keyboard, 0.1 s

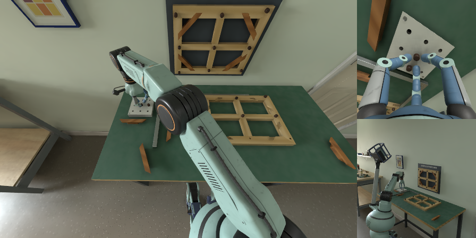R -215 508 454, 0 100 1, 1 -1 100, 24, tips 0 -20 147, 17 10 147, -17 10 147. Base. Camera 560, 0 83 55, 100 0 0

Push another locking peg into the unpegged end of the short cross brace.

> f4 x1
